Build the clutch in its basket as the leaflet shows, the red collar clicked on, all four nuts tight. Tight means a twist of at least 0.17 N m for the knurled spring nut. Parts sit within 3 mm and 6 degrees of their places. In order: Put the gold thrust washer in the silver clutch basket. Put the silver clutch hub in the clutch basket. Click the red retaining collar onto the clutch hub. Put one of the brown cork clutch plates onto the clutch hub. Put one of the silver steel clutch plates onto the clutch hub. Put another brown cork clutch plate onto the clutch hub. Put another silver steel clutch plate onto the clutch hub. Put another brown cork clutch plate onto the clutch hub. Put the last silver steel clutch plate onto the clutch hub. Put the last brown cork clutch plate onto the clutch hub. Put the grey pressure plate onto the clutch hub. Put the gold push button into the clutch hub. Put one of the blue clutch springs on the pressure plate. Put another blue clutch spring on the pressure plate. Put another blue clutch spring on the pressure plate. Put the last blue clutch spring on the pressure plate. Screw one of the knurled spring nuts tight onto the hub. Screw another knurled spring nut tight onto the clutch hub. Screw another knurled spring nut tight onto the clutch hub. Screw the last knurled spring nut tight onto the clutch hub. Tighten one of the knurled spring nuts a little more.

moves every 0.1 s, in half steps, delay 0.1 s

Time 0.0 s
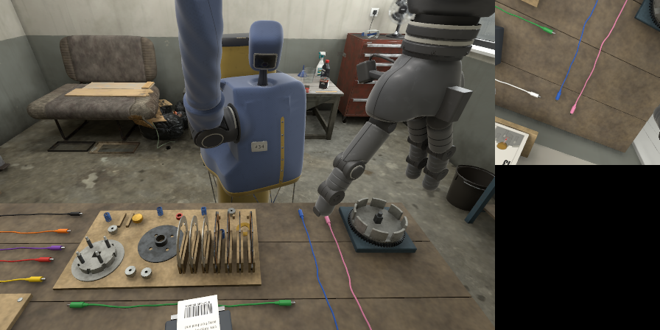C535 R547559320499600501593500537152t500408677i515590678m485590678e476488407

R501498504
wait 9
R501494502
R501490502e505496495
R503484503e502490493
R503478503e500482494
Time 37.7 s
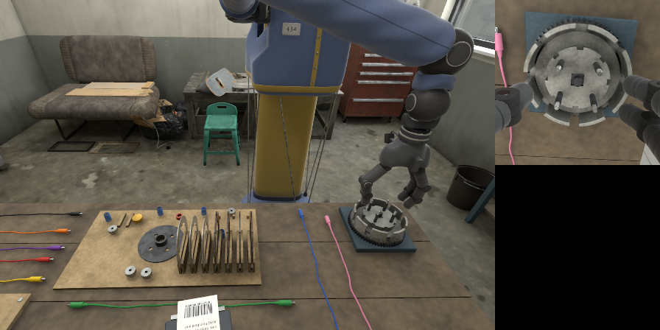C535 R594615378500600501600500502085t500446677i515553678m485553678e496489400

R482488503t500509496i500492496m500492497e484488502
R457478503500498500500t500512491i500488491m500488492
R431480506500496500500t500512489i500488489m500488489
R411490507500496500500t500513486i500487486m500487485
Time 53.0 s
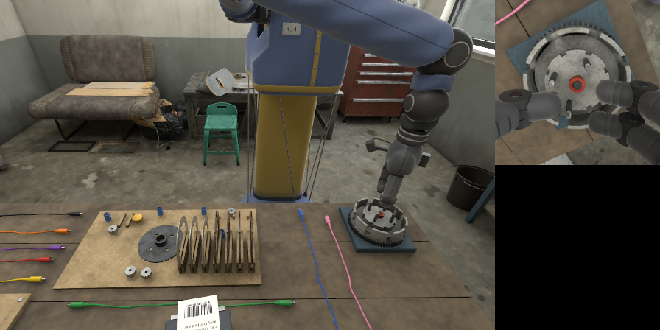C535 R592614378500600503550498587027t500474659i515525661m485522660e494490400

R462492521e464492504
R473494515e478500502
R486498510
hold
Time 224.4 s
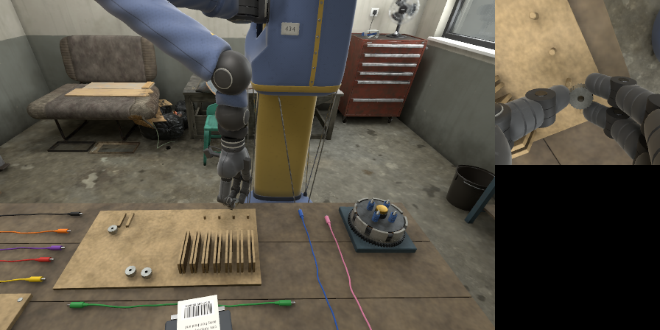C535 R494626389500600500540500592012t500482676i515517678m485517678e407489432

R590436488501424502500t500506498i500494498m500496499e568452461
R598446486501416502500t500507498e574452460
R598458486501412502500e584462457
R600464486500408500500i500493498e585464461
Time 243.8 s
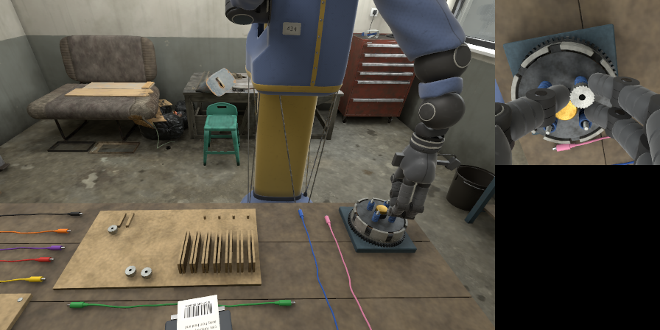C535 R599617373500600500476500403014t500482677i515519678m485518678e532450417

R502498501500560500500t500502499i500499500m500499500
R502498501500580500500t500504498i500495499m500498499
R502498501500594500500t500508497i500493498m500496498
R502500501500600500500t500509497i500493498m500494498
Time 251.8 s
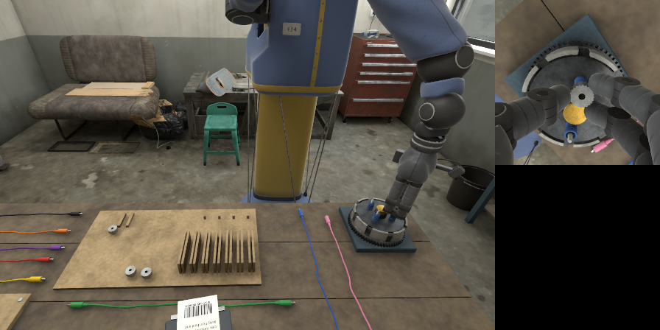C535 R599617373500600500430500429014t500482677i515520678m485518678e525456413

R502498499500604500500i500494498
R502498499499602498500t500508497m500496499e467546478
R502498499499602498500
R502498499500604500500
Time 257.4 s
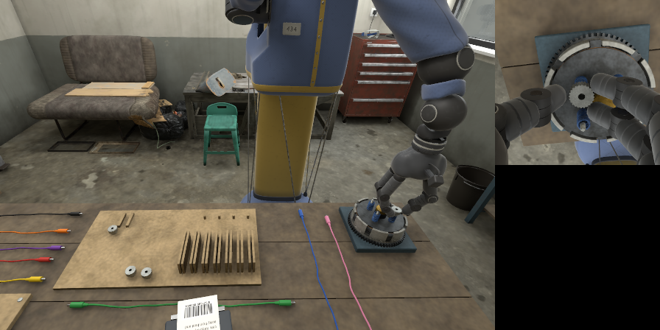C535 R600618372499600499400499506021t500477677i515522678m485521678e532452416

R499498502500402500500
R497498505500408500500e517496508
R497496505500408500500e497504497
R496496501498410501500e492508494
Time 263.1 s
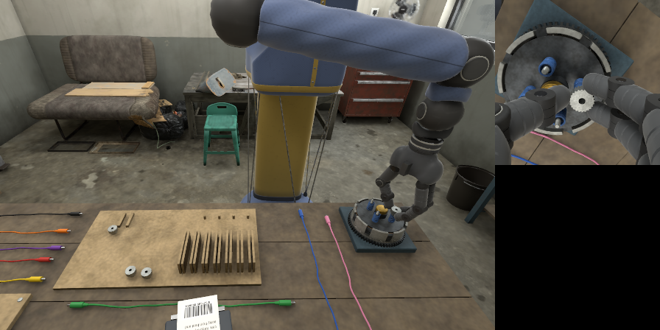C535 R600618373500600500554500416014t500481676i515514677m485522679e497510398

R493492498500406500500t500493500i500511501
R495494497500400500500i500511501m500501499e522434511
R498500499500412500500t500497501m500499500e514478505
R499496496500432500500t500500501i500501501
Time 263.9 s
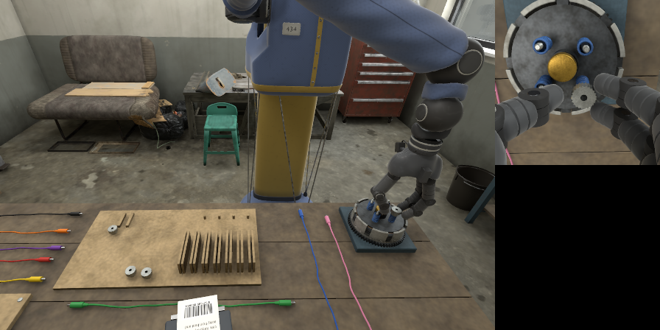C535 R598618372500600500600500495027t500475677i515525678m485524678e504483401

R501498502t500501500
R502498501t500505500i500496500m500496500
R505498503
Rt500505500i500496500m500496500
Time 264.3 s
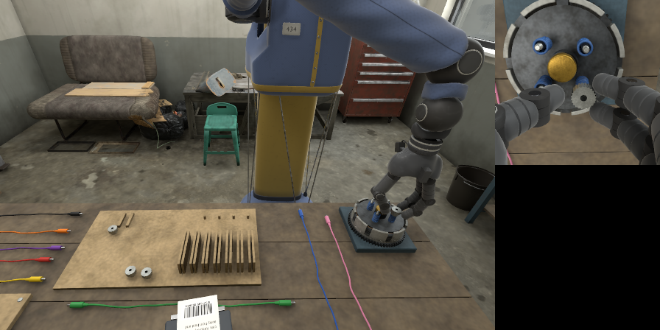C535 R598618372500600500600500495023t500477677i515523678m485522678e504483401

R505498503t500505500i500495500m500496500
R503498503500506500500t500505500m500496500
R503498503500516500500t500501500i500495500m500495500
R502498501500528500500t500505498i500497499m500497499
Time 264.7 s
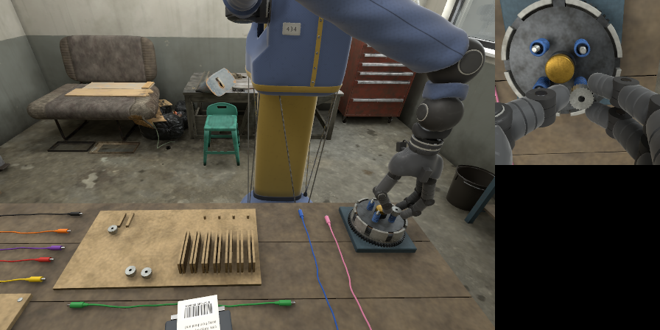C535 R598618372500600500600500491015t500482677i515519678m485519678e504483401

R501498504500540500500t500514494i500491496m500490496
R501498504500548500500t500523489i500485493m500485493
R502498501500550500500t500518492i500488495m500488495
R502498501500550500500t500515493i500489496e497520497
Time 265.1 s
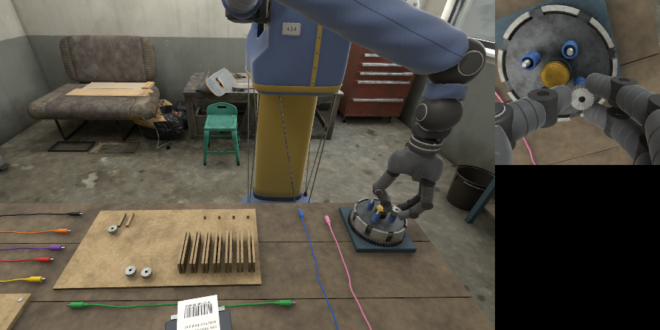C535 R598618372500600500592500460010t500484676i515516677m485516677e502487400

R502496501500550500500t500517493i500488496m500488496
R502496501500550500500t500519491i500488495m500485494
R502496501500552500500t500521490i500487495m500483493
R502498499500552500500i500488495m500482493
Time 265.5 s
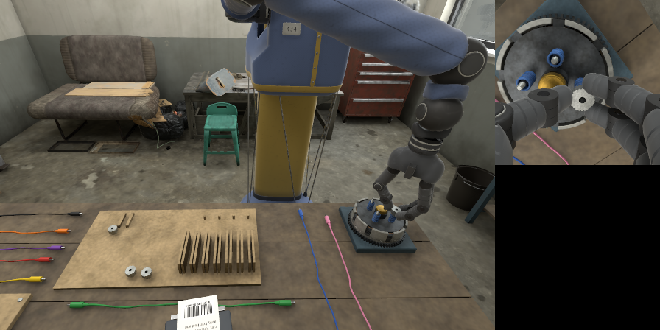C535 R599618373500600500571500429009t500484676i515514677m485518678e501492399

R502498499500550500500i500490496m500480492e499518498
R499496498498542501500i500492496
R498496499498532501500
R498496499500520500500i500495497m500478491
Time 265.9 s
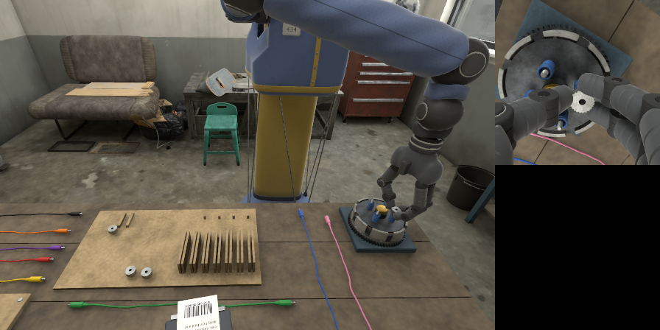C535 R600618373500600500543500410007t500485676i515509675m485520678e500495399

R498496499500510500500
hold
hold
R495496497500496500500t500514494i500497499m500484494
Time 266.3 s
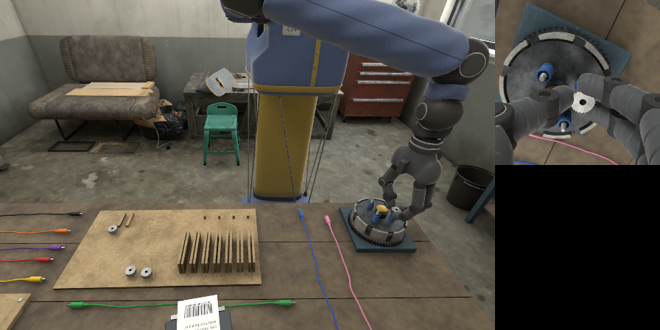C535 R600618373500600500538500407007t500486675i515509675m485520678e500497399

R495496497500488500500t500504499i500499500m500495499
R495496497501474502500t500499500i500501500m500501500
R495496497501460502500t500498500i500502500m500502500
R495498495500440500500t500497499i500503499m500503499e505476503
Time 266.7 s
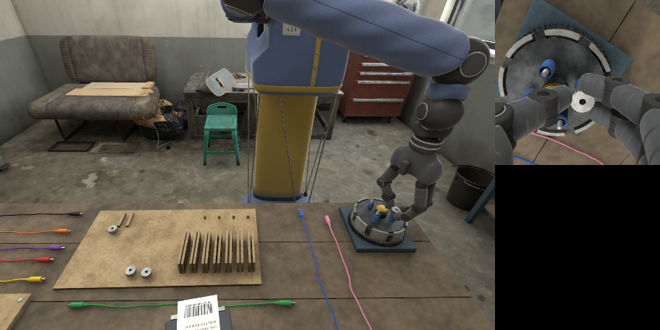C535 R599618373500600500551500414010t500483676i515511676m485522678e500496399

R495496495498422501500t500495500i500505500m500504500
R497496497498410501500t500493500i500510501m500504500
R499496496500408500500t500493500i500511501m500501500e518468506
R499496498501420502500t500496500i500511501m500499500
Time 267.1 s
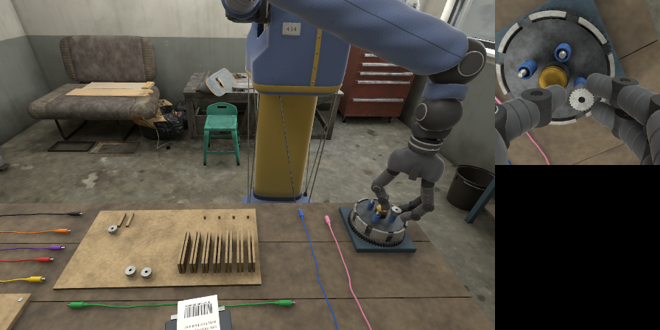C535 R598618372500600500590500457023t500477676i515519677m485526678e501489400

R502496499498438501500i500507501
R502498501500466500500t500500501i500501501
R501498502500488500500i500498501
hold
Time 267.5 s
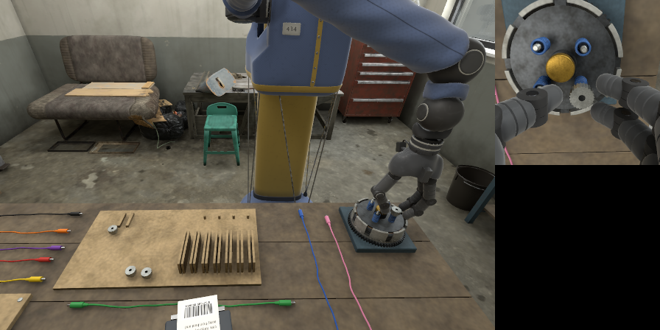C535 R598618372500600500600500495029t500474676i515526678m485524678e504484401

Ri500498500
Rt500505500i500496500m500496500
Rt500506500i500494500m500495500
Rt500506500
Rt500506500i500494500m500495500
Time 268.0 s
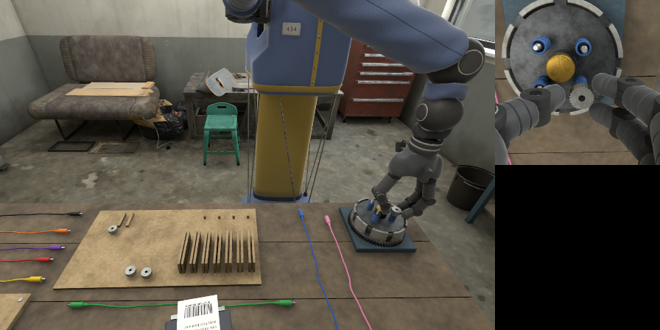C535 R598618372500600500600500495021t500478677i515522678m485521678e504484401

Rt500506500i500494500m500495500
Rt500501500i500499500m500495500
Rt500506498i500495498m500496499
Rt500516492i500487494m500489495
Rt500525487i500480491m500482492
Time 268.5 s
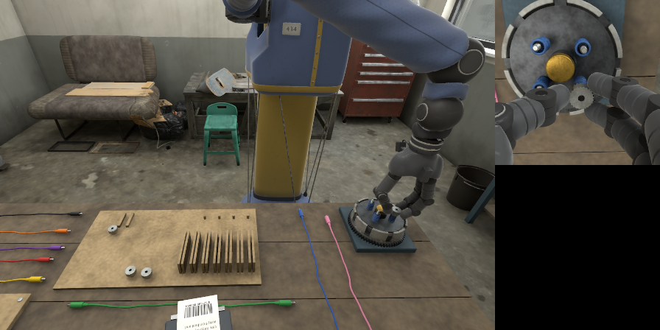C535 R598618372500600500600500495014t500482677i515519679m485518679e504484401

Rt500526486i500479491m500481491
Rm500481492
Rt500525488
R502496501500502500500
R503496503500510500500
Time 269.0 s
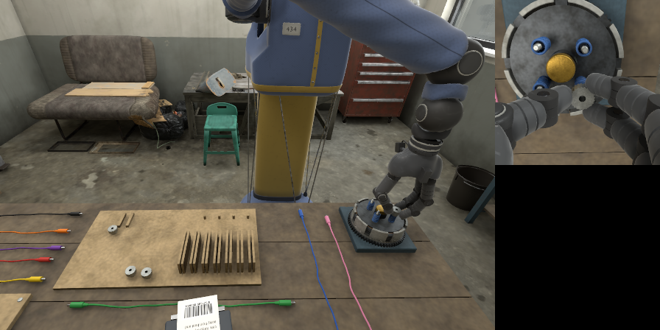C535 R598618372500600500600500495010t500484676i515517678m485516677e504484401

R503496503500522500500e504506499
R503496503500534500500
R503496503500544500500
R501496502500550500500
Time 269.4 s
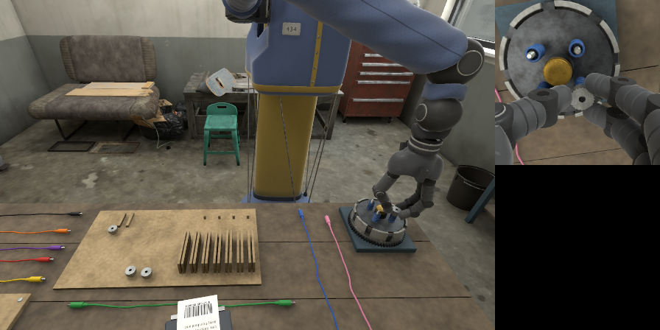C535 R598618372500600500597500476010t500484676i515516677m485516677e503485401

R502496501500552500500
R500498500500552500500e499524496
R500496500500552500500
R500496500500552500500
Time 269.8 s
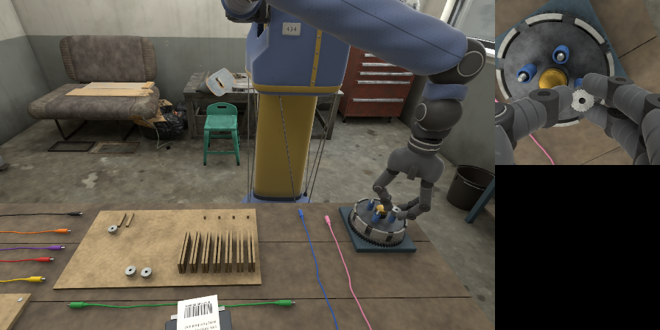C535 R599618373500600500581500441008t500485676i515513677m485518678e501490400

R500498500500554500500i500485493m500478490
R499496498501552502500e501520498
R499496496501548502500i500488495m500475490
R497498497498540501500
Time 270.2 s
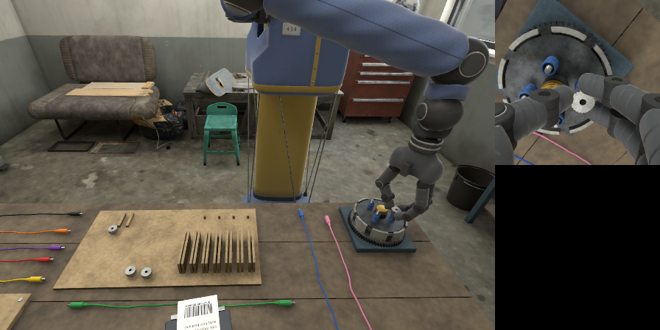C535 R599618373500600500553500415007t500485676i515509676m485520678e500494399

R495498497498528501500i500493497m500474489
R495496497500516500500
R495496497
hold
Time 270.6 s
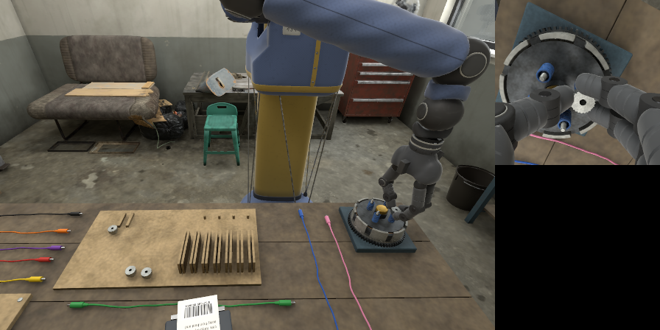C535 R600618373500600500538500407006t500486676i515507675m485520678e500497399

hold
R493496498500496500500t500512494i500497498m500486495
R493496498500488500500t500499500i500499500m500499500
R493496496499476502500t500498500i500501500m500501500
R493496496499460502500t500498500i500503500m500502500e507480502
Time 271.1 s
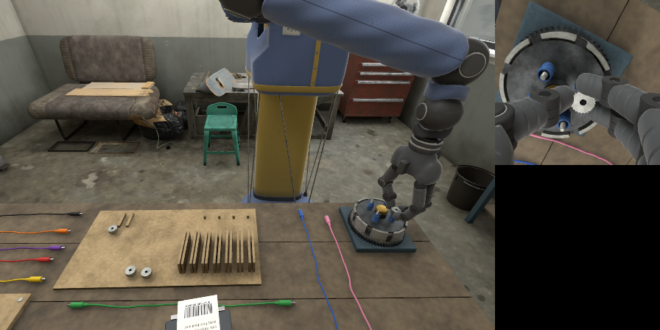C535 R600618373500600500542500409007t500485676i515508676m485521679e499497399

R493498496500440500500t500497500i500504500m500503500
R495496495500422500500t500493500i500511500m500506499e509472504
R496496493498410501500t500492500i500514501m500504500
R497496495499408502500i500514501m500500499e520462507
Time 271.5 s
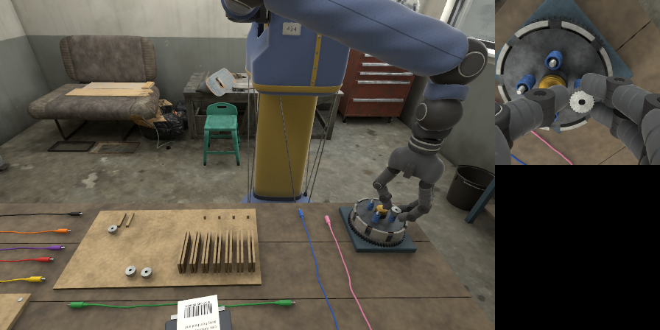C535 R599618373500600500576500435017t500480676i515514676m485525678e501491399

R500498500501420502500t500497500i500511501m500498500
R504498501500438500500i500502501
R502498501500466500500i500498500
Ri500496500m500499500
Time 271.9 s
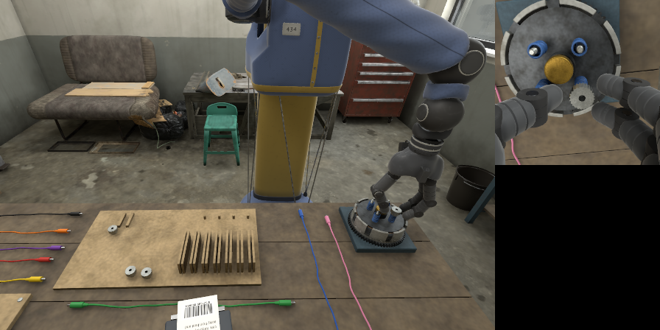C535 R598618372500600500600500490030t500474676i515528678m485525678e504484401

hold
hold
Rt500504500i500496500m500495500
hold
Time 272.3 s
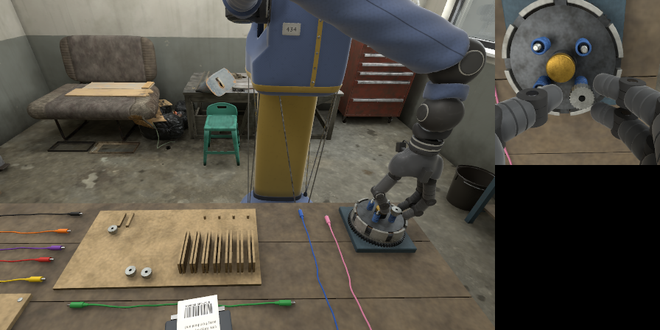C535 R598618372500600500600500494027t500474676i515524678m485524678e504484401

Rt500504500i500496500m500495500
Rt500504500i500496500m500495500
Rt500504500i500496500m500495500
Rt500504501i500496501m500499500
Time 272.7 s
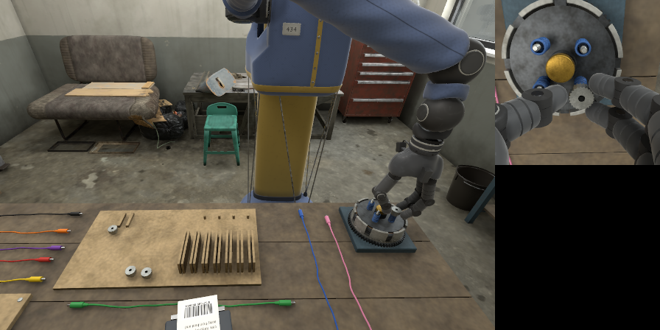C535 R598618372500600500600500494017t500480676i515520678m485519678e504484401

Rt500504500i500501500
Rt500504498i500496498m500495498
Rt500514493i500488495m500485495
Rt500523488i500480492m500478491
Rt500525487i500479491m500477490
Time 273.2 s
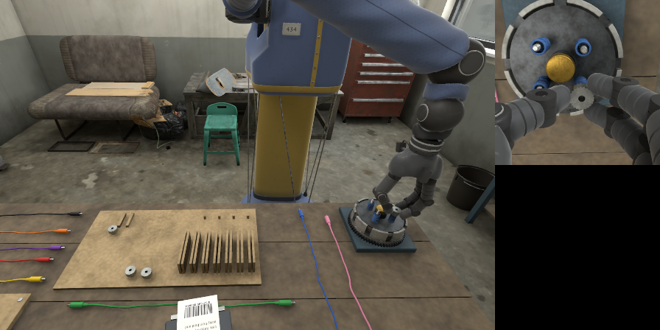C535 R598618372500600500600500494012t500483676i515517677m485517678e504484401

Rt500525487i500480491
R502496501498504501500
R502496501500514500500i500480492
R501496504500528500500e499510498
R501496502500540500500
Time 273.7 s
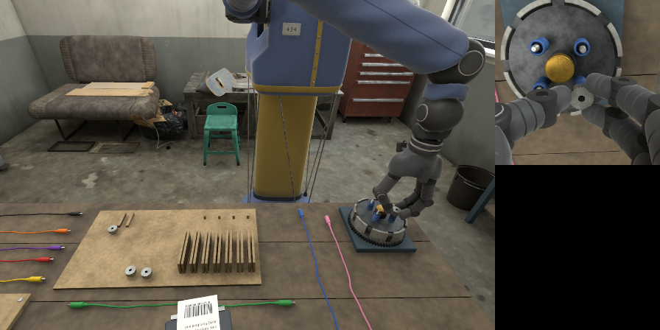C535 R598618372500600500599500490010t500484675i515516677m485515678e504485401

R501496502500546500500
R501496502500550500500
R501496502500552500500
R500496500500552500500e497520497
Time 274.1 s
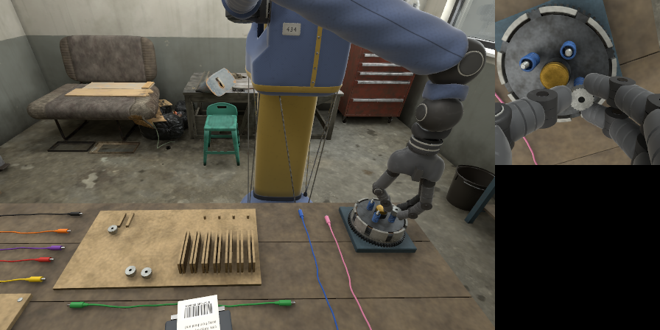C535 R599618372500600500591500458008t500484675i515514677m485515677e502489400

R500496500500554500500i500484493m500477490
R500496500500554500500
R498496501500552500500
R498498499499552502500i500487494m500474489e499518498
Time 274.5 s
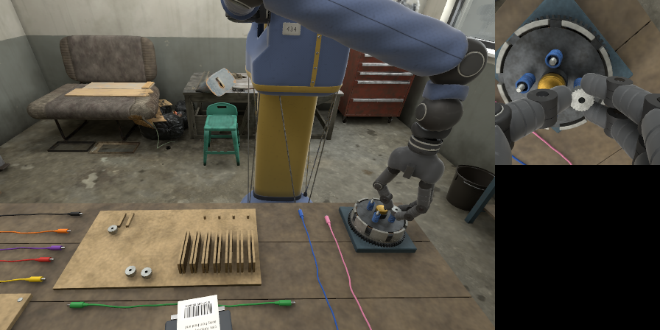C535 R599618373501600500568500427008t500484675i515512676m485518678e500493399

R498498499501544502500
R496496499500534500500i500491495m500472487
R493498498500522500500i500493496m500471487
hold
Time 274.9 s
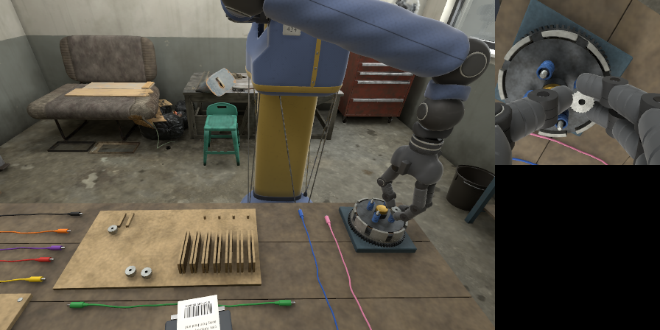C535 R600618373500600500542500409006t500485675i515508675m485519679e499497399

R495496497500504500500
hold
hold
R493494498t500512495i500497499m500485495
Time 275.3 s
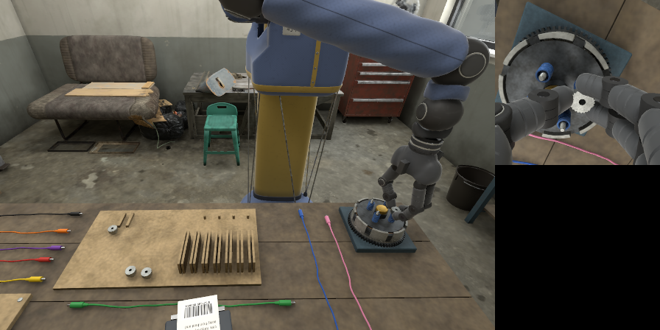C535 R600618373500600500538500407006t500485674i515508675m485519679e499497399

R493492498t500499500i500499500m500499500
R493486498t500498500i500501500m500501500e502484501
R493478498t500498500i500503500m500502500e509466504
R491464498t500497500i500504499m500502499e502454506
R482456496t500494500i500510500m500504499e493458506
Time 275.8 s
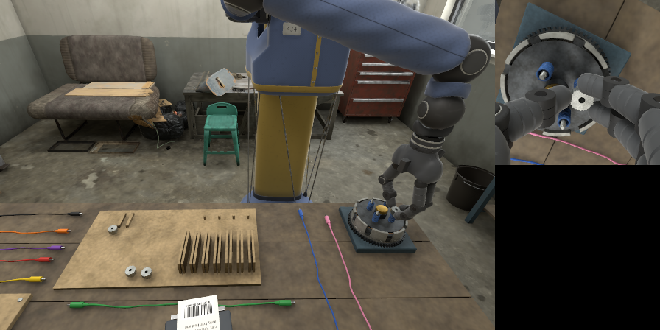C535 R600616373500600500538500407011t500483675i515510676m485522679e500493399

R452462490501492502500t500494501i500512501m500503499e464468505
R426474487500484500500i500510502e441476505
R409486483500476500500t500497501i500506502e425478508
R402492481500470500500t500498501m500499500
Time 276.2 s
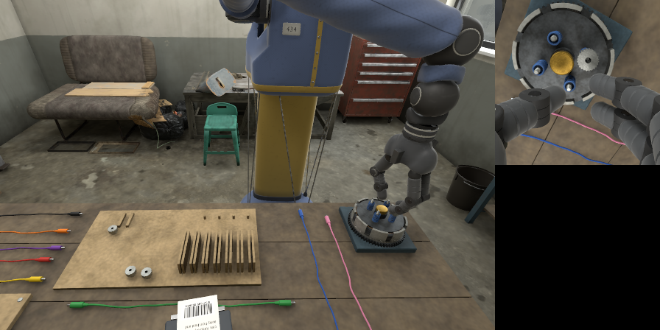C535 R589609370500600500543500410024t500477675i515521677m485525678e491485401

R400496481501468502500
R400500481501466502500e425486514
R402500481500462500500e428482517
R399500479501460502500e424498516
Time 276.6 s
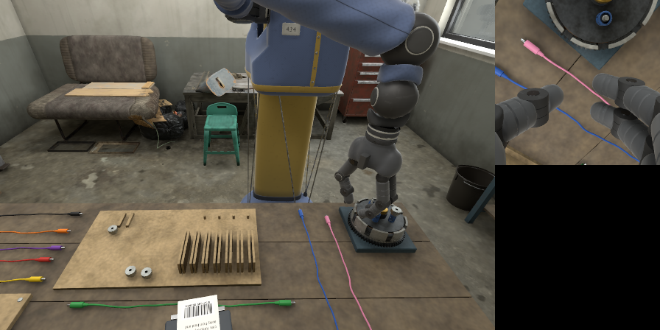C535 R567609366500600500564500423026t500475676i515523678m485524678e473480403

R399504479501458502500
R399506479501458502500
R399504479498456501500
R400504481498456501500e438488525
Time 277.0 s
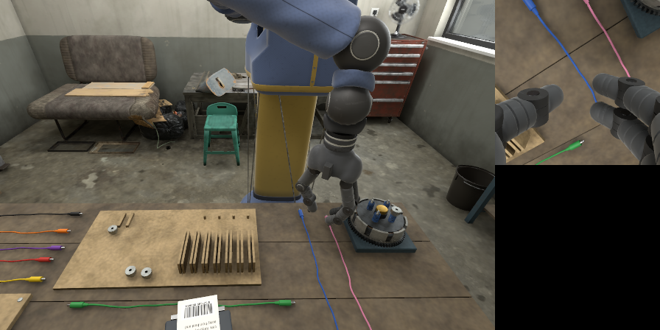C535 R544610360500600500585500447026t500475676i515523678m485524678e456479408

R400504481501456502500e447486525
R402506481501454502500e450490524
R399508479499454502500e450494524
R397508480499454502500e445504525
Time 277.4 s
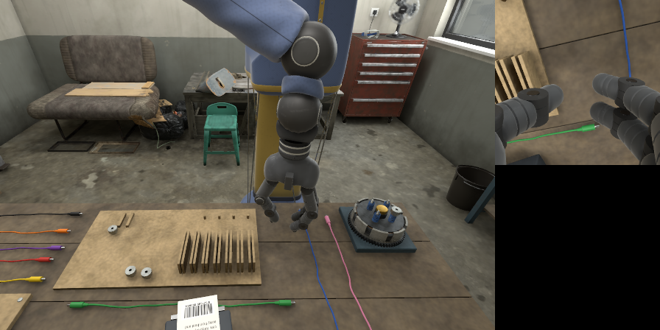C535 R521612355500600500598500479026t500475676i515523678m485524678e442475414

R400508481501454502500e442518524
R400508481500456500500e436532525
R400510481499458502500e444532523
R397512480499456502500e443538526
